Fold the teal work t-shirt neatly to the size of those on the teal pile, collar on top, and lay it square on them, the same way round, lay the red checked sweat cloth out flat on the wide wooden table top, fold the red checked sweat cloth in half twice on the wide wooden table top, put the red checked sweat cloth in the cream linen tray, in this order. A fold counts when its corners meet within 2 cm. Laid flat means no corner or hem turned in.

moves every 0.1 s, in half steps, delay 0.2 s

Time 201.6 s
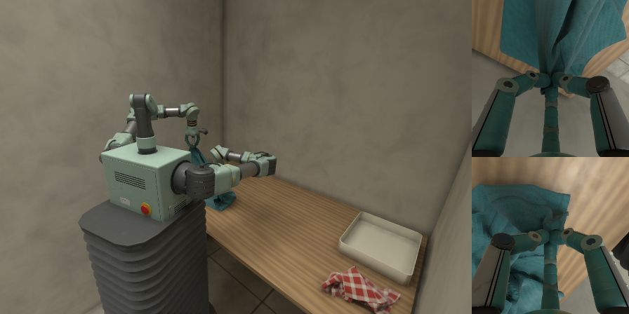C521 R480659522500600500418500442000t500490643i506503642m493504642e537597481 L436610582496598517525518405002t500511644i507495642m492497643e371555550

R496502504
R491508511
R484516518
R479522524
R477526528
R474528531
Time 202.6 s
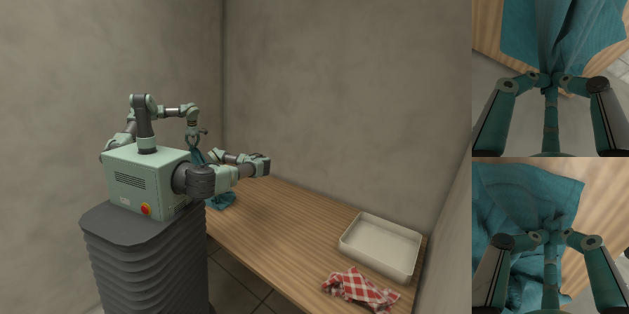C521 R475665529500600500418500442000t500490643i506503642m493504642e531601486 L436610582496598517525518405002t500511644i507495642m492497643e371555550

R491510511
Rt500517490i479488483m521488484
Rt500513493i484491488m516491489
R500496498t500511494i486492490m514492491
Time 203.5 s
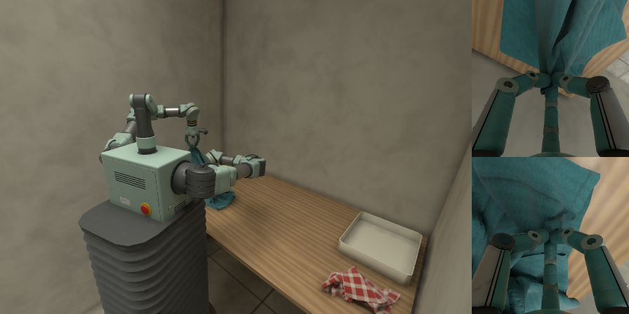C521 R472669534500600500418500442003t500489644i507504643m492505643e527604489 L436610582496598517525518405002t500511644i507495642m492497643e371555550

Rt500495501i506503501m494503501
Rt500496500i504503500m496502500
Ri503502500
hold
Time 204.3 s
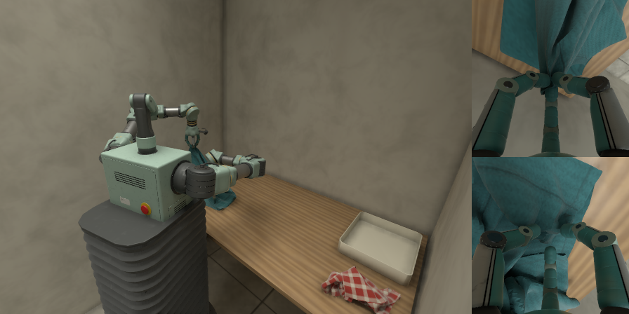C521 R472669534500600500418500442032t500476646i521512647m479512646e527604489 L436610582496598517525518405002t500511644i507495642m492497643e371555550

R507458491t500496500i504502500m496502500
R507454487t500496500i504502500m496502500
R510456483t500496500i504502500m496502500
R512462479t500496500i504502500m496503500
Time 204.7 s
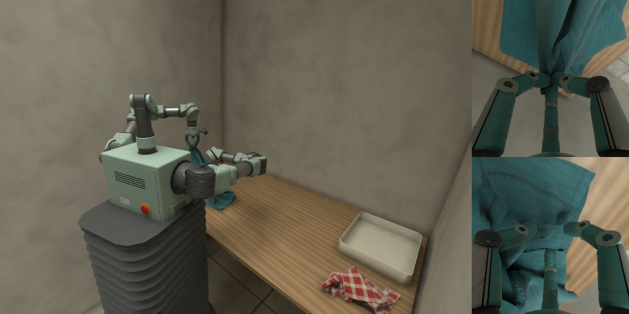C521 R473664533500600500418500442042t500471646i525515647m475514646e528601489 L436610582496598517525518405002t500511644i507495642m492497643e371555550

R515470475t500496500i504502500m497502500
R519476474t500495500i504503500m496503500
R519480470i504502500
R522486466t500495500i505503500m495503500
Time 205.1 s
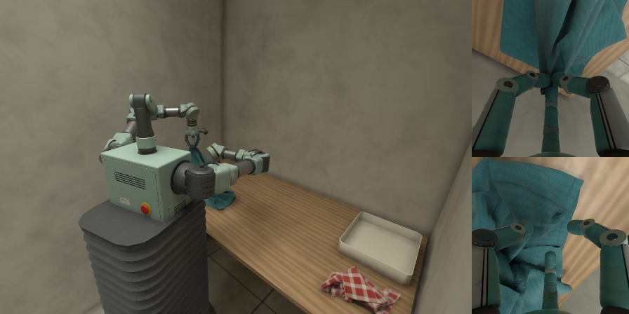C521 R475658530500600500418500442052t500466646i530517647m471517647e530597487 L436610582496598517525518405002t500511644i507495642m492497643e371555550

R524492464
R522498468t500495500i505503500m495503500
R517500474i503502500
hold
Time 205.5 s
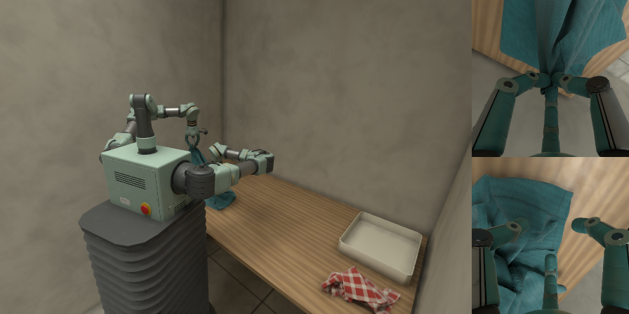C521 R479656525500600500418500443064t500460646i535520647m466520647e535595484 L436610582496598517525518405002t500511644i507495642m493497643e371555550

hold
hold
hold
R500504496t500499500i501501500m499500500
R500510496t500497500i502501500m498501500
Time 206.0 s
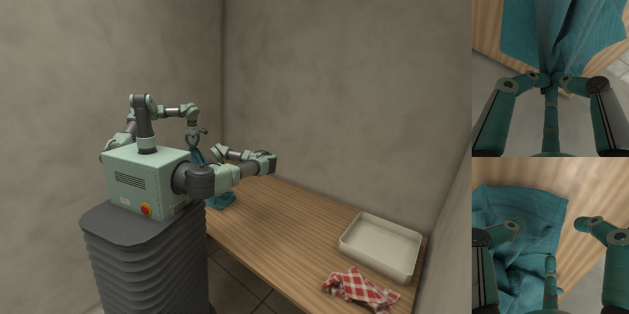C521 R480657522500600500418500442069t500457646i537521647m463522647e537596481 L436610582496598517525518405002t500511644i507495642m493497643e371555550

R502522496t500498500
R502530496t500498500i503501500m497501500
R505540494i502501500m498501500
R503546494t500498500i502501500m498501500
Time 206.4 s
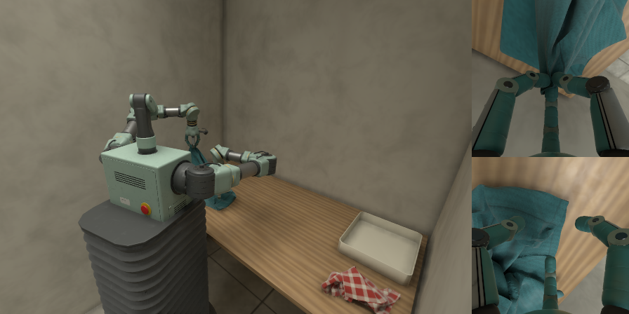C521 R480659522500600500418500442073t500455646i538522647m462522646e537597481 L436610582496598517525518405002t500511644i507495642m493497643e371555550

R503550494t500498500
R503550494t500497500i502501500m498501500
R505550492
R505548494t500498500i502501500m498502500
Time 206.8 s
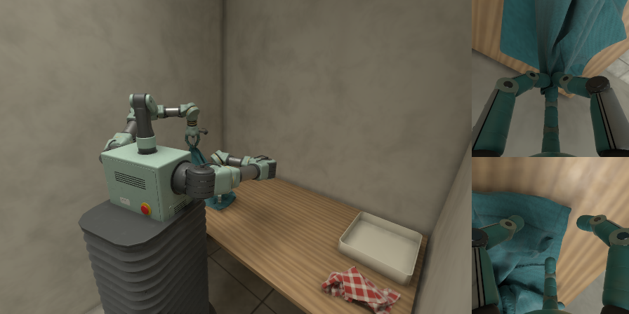C521 R481667522500600500418500442077t500453646i540523647m460523646e537602480 L436610582496598517525518405002t500511644i507495642m493497643e371555550

R505546494i502501500m498501500
R503540494t500498500i502501500m498501500
R503532494i502501500
R500522496
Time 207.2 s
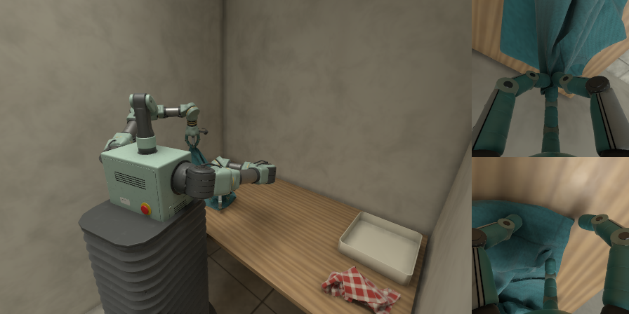C521 R482676521500600500418500442082t500451646i542524647m458524646e537607479 L436610582496598517525518405002t500511644i507495642m493497643e371555550

R500512498
R500508496
Rt500501500i499500500m501500501
Rt500506500i493496499m507496500 L500498498
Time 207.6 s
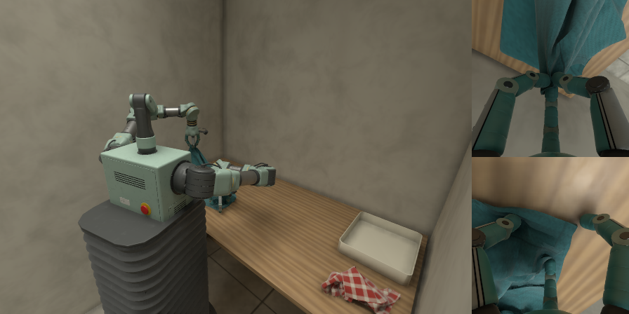C521 R482679521499600501418500442084t500450646i543525647m457525646e537610478 L435610582496598517525518405002t500511644i507495642m493497643e371555550

Rt500511499i487493498m513492499
Rt500514498i484491497m517490497
Rm514492498
Rt500507500i495497500m508495500
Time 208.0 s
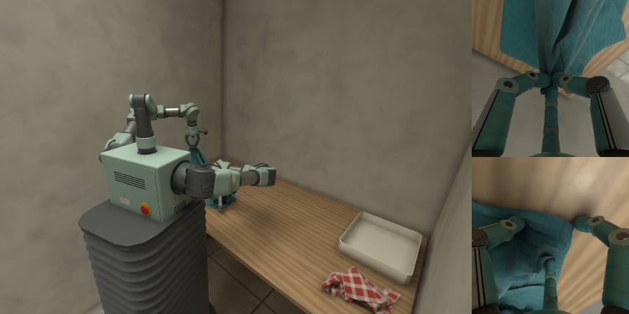C521 R482679521499600501418500442068t500457646i535520645m463521645e537610478 L436610582496598517525518405002t500511644i507495642m493497643e371556550

Rm503498501
Rt500502501i501500501
Rt500500501i502501501m500500502
Rt500497501i505503501m496502502
Rt500493501i508505501m492505502
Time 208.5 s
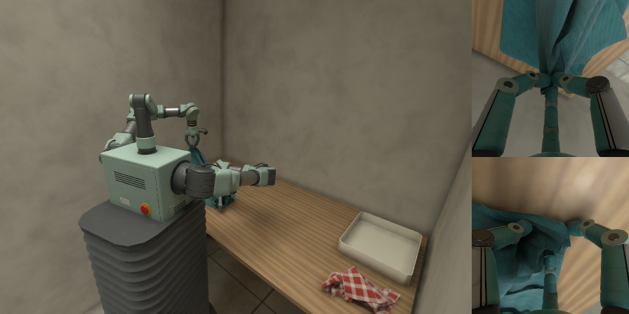C521 R482679521500600501418500442050t500465645i528516645m472516644e537610478 L435610582496598517525518405002t500511644i507495642m493497643e371555550

Rt500492501i508505501m491506502
Rt500492501m490507502
Rt500493501m490507502
Rm490507502
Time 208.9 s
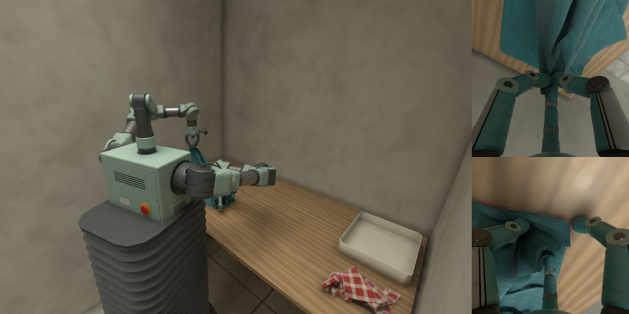C521 R482679521500600501418500443062t500460646i536521646m469518645e537610478 L436610582496598517525518405002t500511644i507495642m493497643e371555550

Rm490506502
Rt500502500i497498500m501500501
Rt500509499i490494498m510494499
Rt500515497i483490495m518490496
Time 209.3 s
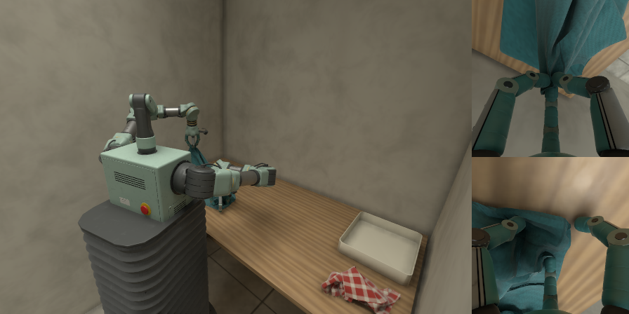C521 R482679521500600501418500443070t500456647i537522646m464521646e537610478 L436610582496598517525518405002t500511644i507495642m493497643e371556550

Rt500516496i482489494m520488494
Rt500512498i488493497m514492497
Rt500505500i496498500m505497500
Rt500501502i501501503m500500503
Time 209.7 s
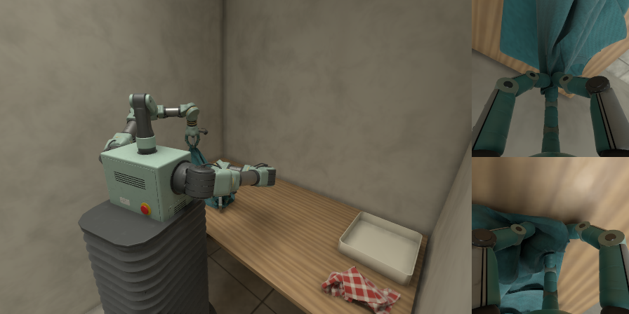C521 R482679521500600501418500443033t500471643i520511642m481511642e537610478 L435611582496598517525518405002t500511644i507495642m493497643e371556550

Rt500499502i503502503m498501503
Rt500496502i507504503m493504503
Rt500491502i510506502m488507503
Rt500490502i511506502m486508503
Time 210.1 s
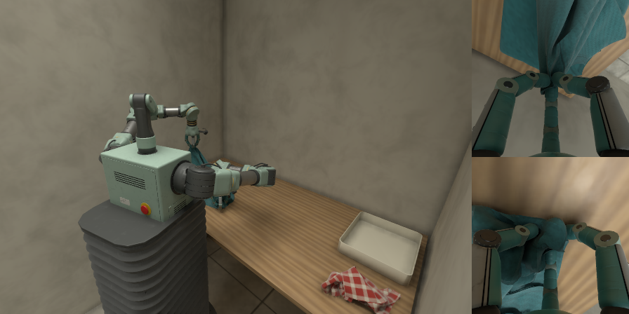C521 R482679521500600501418500443030t500474645i520512644m483510643e537610478 L435610582496598517525518405002t500511644i507495642m493497643e371555550

Rt500490502m487508503
Rt500492502m488507503
Rt500493501m489507502
Rt500494501m489506502
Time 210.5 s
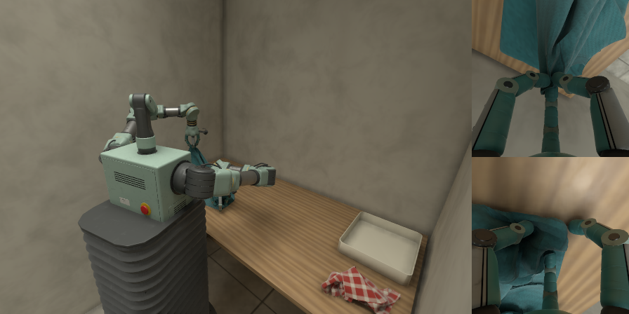C521 R482679521500600501418500443051t500466646i531518646m473515645e537610478 L435610582496598517525518405002t500511644i507495642m493497643e371555550

Rt500501500i496498499m500500501
Rt500510498i488493496m512493498
Rt500519494i478487491m522487492
Rt500522492i475486488m527484488
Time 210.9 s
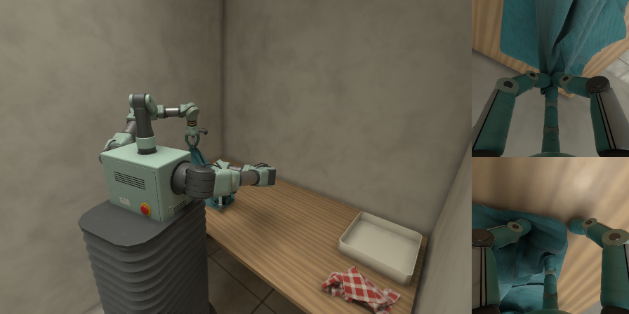C521 R482679521500600501418500443054t500464646i529517646m470518645e537610478 L436610582496598517525518405002t500511644i507495642m493497643e371556550

Rt500513496i486492495m515491494
Rt500503501i499499502m503499501
Rt500499503i503502504m498502504
Rt500496503i506504504m494504504
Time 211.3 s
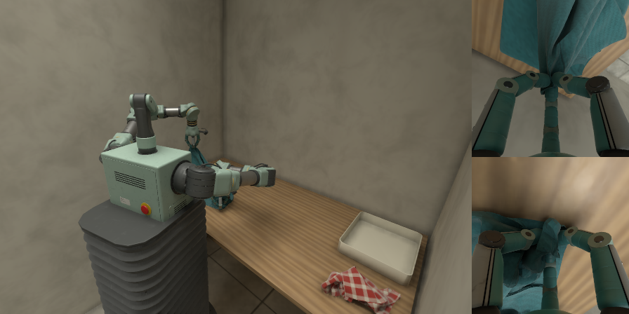C521 R482680521500600500418500442009t500483640i509505638m491504638e537611478 L436610582496598517525518405002t500511644i507495642m493497643e371555550

Rt500490504i512507505m488507506
Rt500487504i515509505m484509506
Rt500487503m485509504
Rt500489502i509505502m486508503
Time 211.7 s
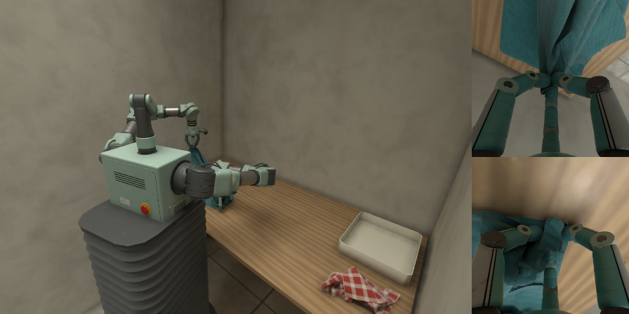C521 R482679521500600500418500442024t500479644i518510644m485509643e537610478 L435610582496598517525518405002t500511644i507495642m493497643e370555550

Rt500491502i507504502m487507503
Rt500493501i507504501m488506503
Rt500499501i502501501m495502502
Rt500506499i492495498m506496499
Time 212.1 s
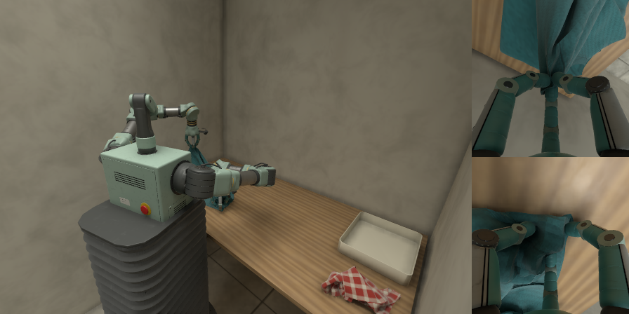C521 R482679521500600500418500442044t500468646i525515646m475515645e537610478 L436610582496598517525518405002t500511644i507495642m493497643e371555550

Rt500516495i480488492m518489493
Rt500524490i471483484m527484485
Rt500518493i480488489m520488490
Rt500505499i495497499m506497499
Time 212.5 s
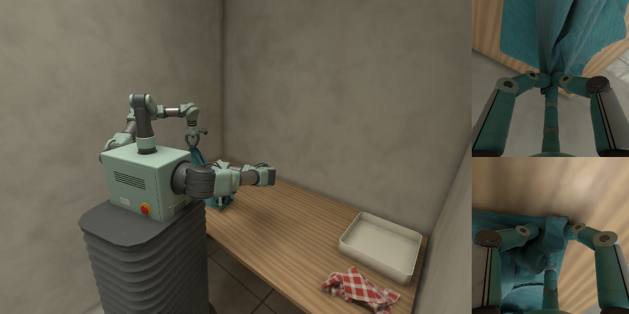C521 R482679521500600500418500442021t500478643i514508642m485509642e537610478 L436610582496598517525518405002t500511644i507495642m493497643e371556550

Rt500500502i498500502m502500502
Rt500497503i502502503m499502503
Rt500492504i509507505m492506505
R500500498t500490503i514509505m487508505
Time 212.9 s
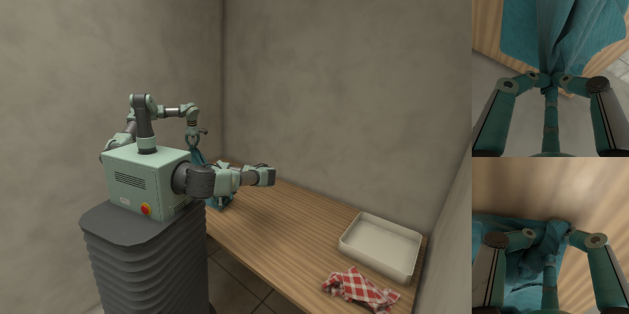C521 R482680521500600500418500442007t500485642i508504641m490504641e537611478 L436610582496598517525518405002t500511644i507495642m493497643e371555550

Rt500490503i513508504m486508505
Rt500491502m487508504
Rt500491503i506503502m488507504
Rt500492503i505503502m488507504
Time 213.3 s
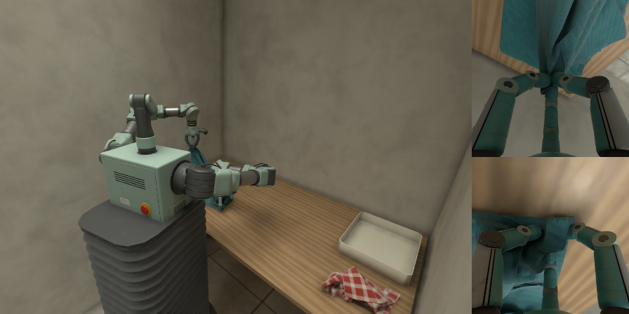C521 R482679521500600500418500442028t500477645i520512645m483510644e537610478 L435610582496598517525518405002t500511644i507495642m493497643e371555550

Rt500498502i501500501m494503503
Rt500505498i492495497m506496498
Rt500514494i481489491m517489492
Rt500520491i476486486m523486487
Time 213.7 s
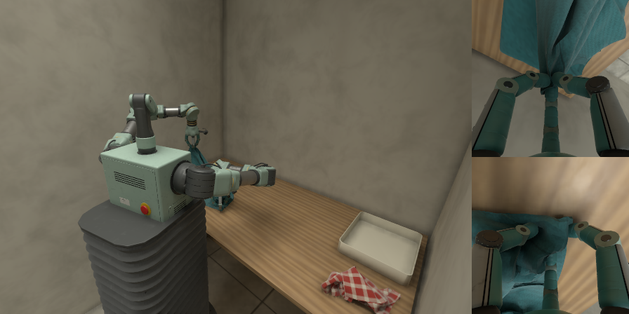C521 R482679521500600500418500442035t500474646i522513646m479513645e537610478 L436610582496598517525518405002t500511644i507495642m493497643e371555550

Rt500514495i484491491m516490491
Rt500504500i495498498m506497498
Rt500501501i497500500m503499500
Rt500500501i499500501m502500501
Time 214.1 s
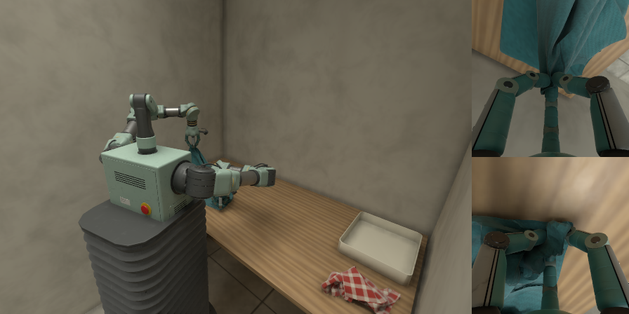C521 R482680521500600500418500442005t500487641i508504640m491504640e537611478 L436611582496598517525518405002t500511644i507495642m493497643e371555550

Rt500501500i497499500m503499500
Rt500503500i496498499m505498499
Rt500505499i493497497m507496497
Rt500512495i485492491m515492491
Rt500515492i481490487m519490487
Rt500518490i478488484m522488484
Ri477488483m523487483
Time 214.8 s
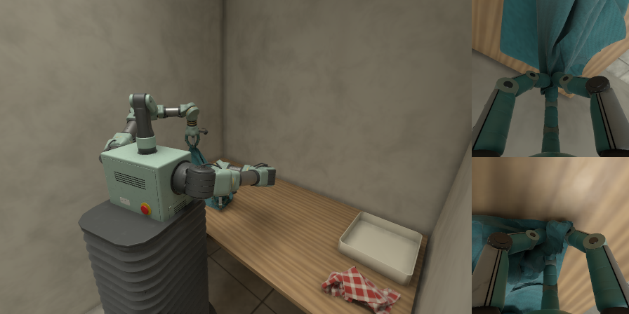C521 R482679521500600500418500442004t500488643i508503642m492504642e537610478 L436610582496598517525518405002t500511644i507495642m493497643e371555550

Rt500519489i477488482m524487482
Ri476487481
Rt500519488
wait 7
R500494496
R502486496
R504476496
R504468496
R505464494
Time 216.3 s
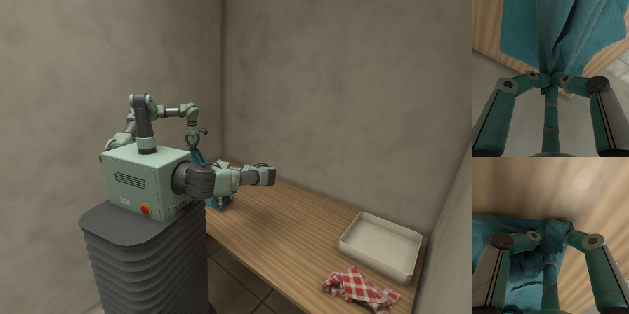C521 R482678521500600500418500442003t500488643i508503642m492504642e537610478 L436610582496598517525518405002t500511644i507495642m493497643e371555550

R505464494m524487481
R505468494
R502472496
hold
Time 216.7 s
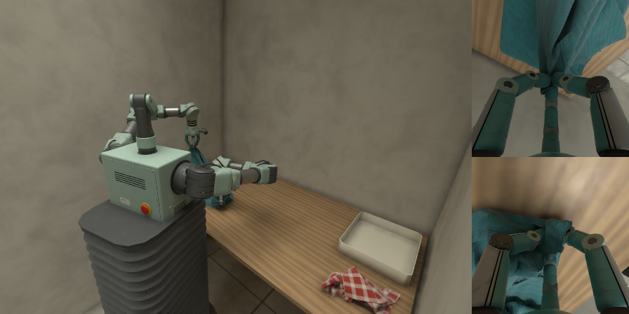C521 R483673520500600500418500442003t500488643i508503642m492504642e538607478 L436610582496598517525518405002t500511644i507495642m493497643e371555550

hold
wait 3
R502490496500498500500 L498492496502500498500
R507484495502496498500 L498486496
R509474491502492496500 L496480496
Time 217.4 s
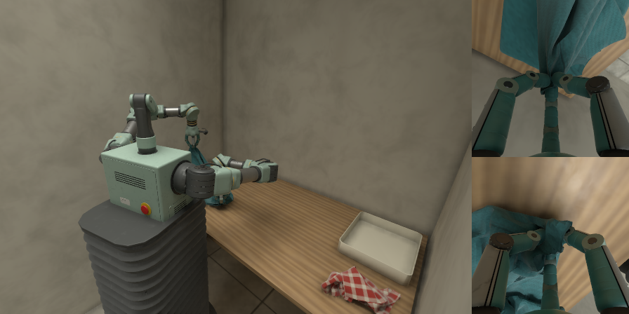C521 R483671520500600500418500442003t500488643i508503642m492504642e539605478 L436610582496598517525518405002t500511644i507495642m493497643e370555550

R511470489502490496500 L496474496502502498500
R515460488504488496500 L494468495502502496500
R517454488505486494500 L495464493502504496500
R522444486505484494500 L493458491504504496500
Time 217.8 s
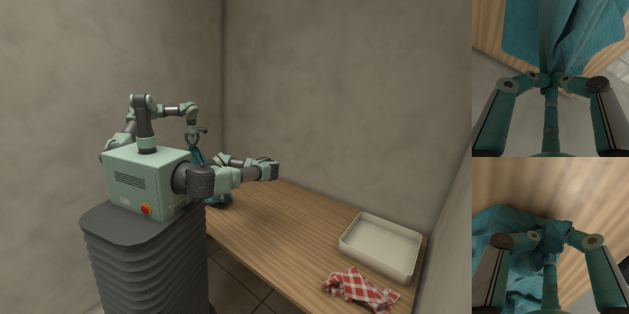C521 R485667519501600501420502440003t500488643i508503642m492504642e540602477 L435608582497598518525519405002t500511644i507495642m493497643e370554550

R524438485505480492500 L493454491504504496500
R528430481507480493500 L489448491505502494500
R528424479507478493500 L489444489505504494500
R530420479507478493500 L487442487505504494500
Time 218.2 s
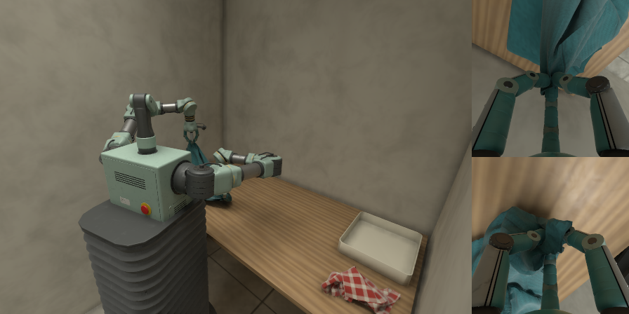C521 R488659518504600504426506433003t500488643i508503642m492504642e543595475 L434602582500598521524520405002t500511644i507495642m493497643e367551548

R530418479507476491500 L487442487507504495500
R530416479507476491500 L485444486507504495500
R530414481507476491500 L483444486507504495500
R532412481507476493500 L482446484505504494500
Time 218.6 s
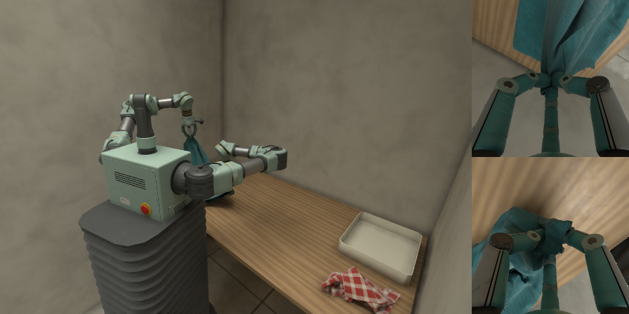C521 R493647514508599509436512424003t500488643i507503642m492504642e547584470 L432593580504597523522522405002t500511644i507495642m493497643e364547546

R532412479507476491500 L482446484505504494500
R534412480507476491500 L482446482505504494500
R532410479507476491500 L480446482505504494500
R532408481507476493500 L478446481507504493500
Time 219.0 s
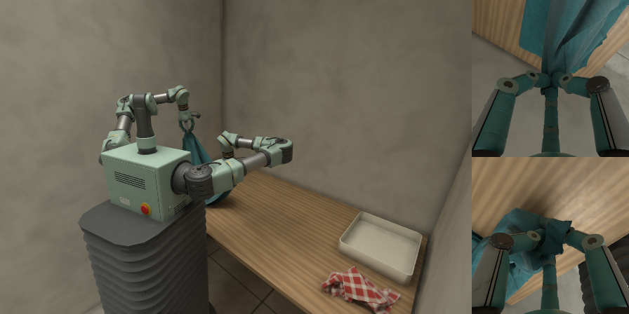C521 R499632512511598515448518417003t500488643i507503642m492503642e550573464 L430584578507596526521524405002t500511644i507495642m492497643e359543543

R532406479507476493500 L478448481507504495500
R532406481507476491500 L478448481507504495500
R534406482507476491500 L476450479505504494500
R534404482507476491500 L476450479505504494500
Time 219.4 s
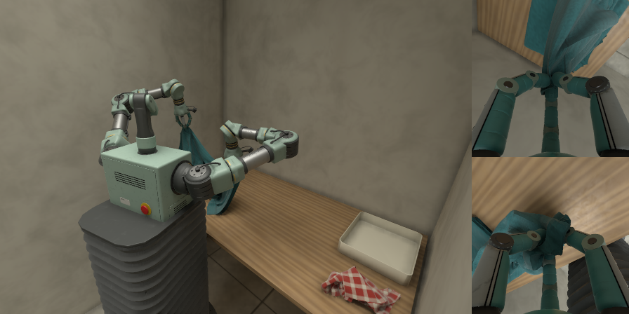C521 R504617509513597520461524411003t500488643i507504642m492503642e552563455 L427576576512595529520527406002t500511644i507495642m492497643e355540540

R534402482507476491500 L474450477505504494500
R534402480507476491500 L472450477505504494500
R534400480507478491500 L471450475507504493500
R534400480509478493500 L471452475507504493500
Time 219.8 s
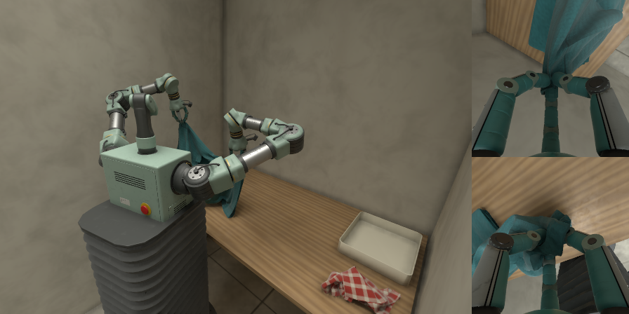C521 R510602506515595526476529408003t500488643i507504642m491503642e553555445 L423568573515594531518529406002t500511644i507495642m492497643e350537536

R534398482509476493500 L471452475507504495500
R536398482507476491500 L469454474505504494500
R536396482507476491500 L469454474505504494500e475496485
R536394482507476491500 L467454472505504494500
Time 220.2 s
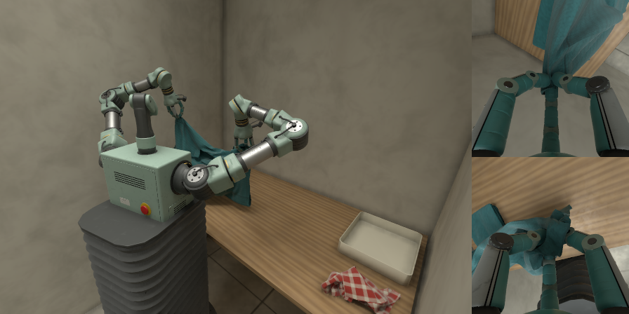C521 R516585503515593533490535407003t500488643i507504642m491503642e553549434 L418560569520592534517531407002t500511644i507495642m492498643e345535533

R534392482509476491500 L467454472505504494500
R534396484507478491500 L467456472505504494500
R532402483507480491500 L469460472505504494500
R530412485507482493500 L471464475504504496500
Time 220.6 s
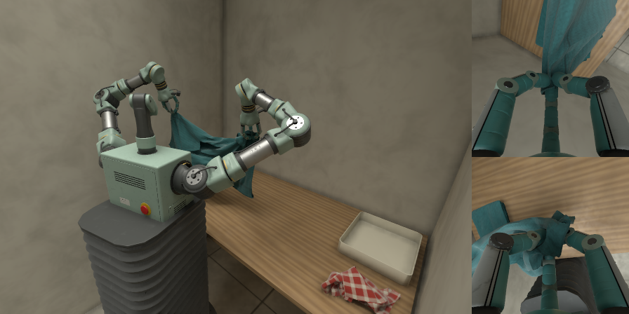C521 R522568501515591539505539408003t500488643i507504642m491503642e552543426 L413552565524590536516533407002t500511644i507495642m492498643e340534529

R526420487507484493500 L474468479504502496500
R523432488505486494500 L476472481504502496500
R519442490505488494500 L480478484
R515454492502490496500 L484482484502502498500
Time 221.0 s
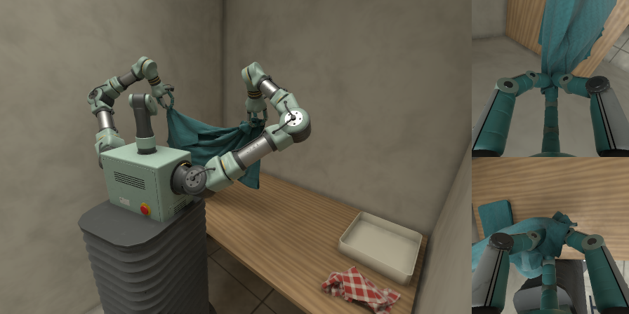C521 R527553498514589544517542411003t500488643i506504642m491502642e549538421 L408546561527589538515535408002t500511644i507495642m492498643e335533526

R511464493502492496500 L487486487502502498500
R507476495
L494494495
hold
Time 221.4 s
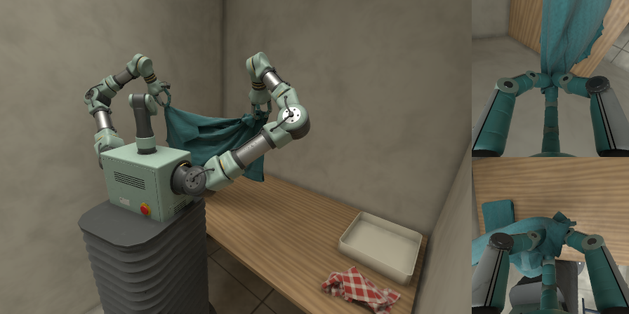C521 R531544497513588546524543413003t500488643i506504642m491502642e547534419 L405543559529588539515536408002t500511644i507495642m492498643e333533524

L498496498
hold
hold
hold
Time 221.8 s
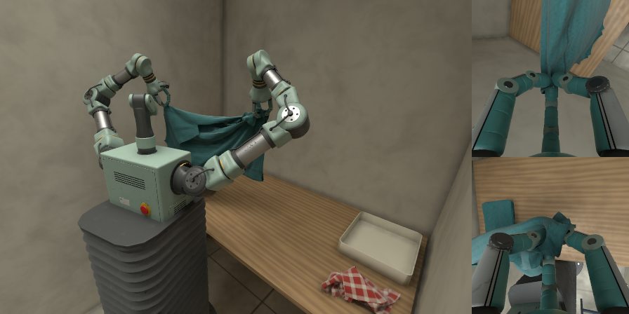C521 R531543497513587547525543413003t500488643i506504642m491502642e547534419 L405543559529587539515536408002t500511644i507495642m492498643e332533524

hold
R496496496
hold
hold
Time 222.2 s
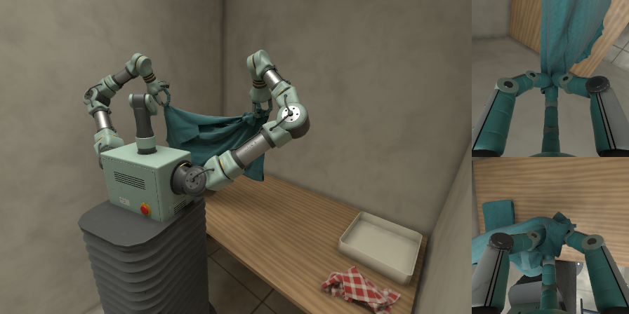C521 R531543497514587547525543413003t500488643i506504642m491502642e547534419 L405543559529587539515536408002t500511644i507495642m492498643e332533524

R498498498 B500498497
B498490485
B496478467
B494467450
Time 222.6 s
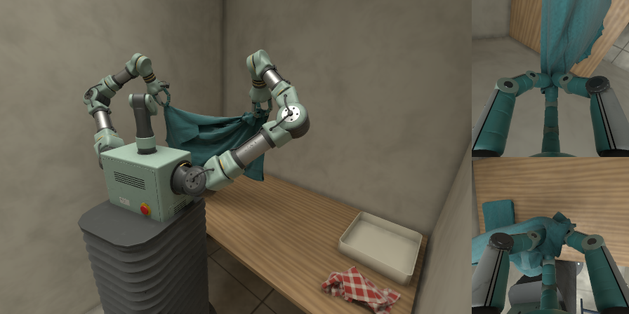C521 R531543497514587547524543413003t500488643i506504642m491502642e547534419 L405543559529587539515536408002t500511644i507495642m492498643e333533524

B492459438
B491455432
B491455432
B492460439
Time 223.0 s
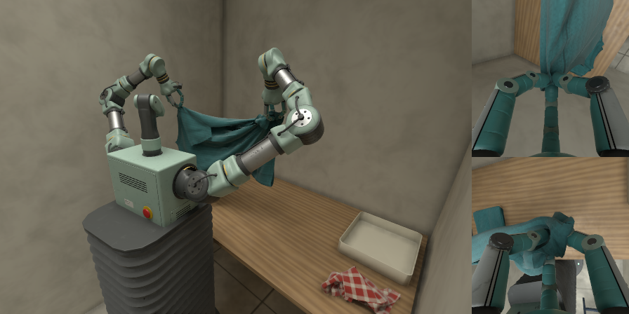C521 R547543476519587544513542410003t500488643i506504642m491502642e554534395 L430543553534587535503536407002t500511644i507495642m492498643e355532526

B493469452
B496481469
hold
hold
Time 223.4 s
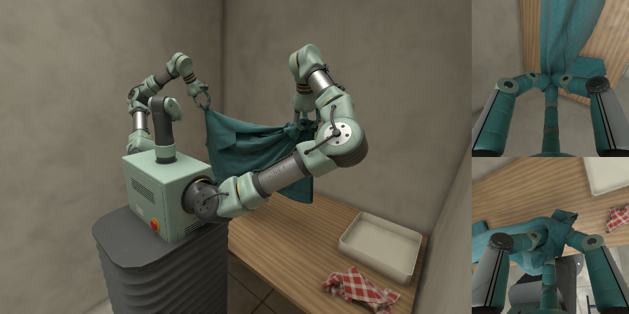C521 R567543441526587541498543410003t500488643i507504642m491502642e558534363 L465542537539587530487537408002t500511644i507495642m492498643e384533526

hold
hold
hold
hold
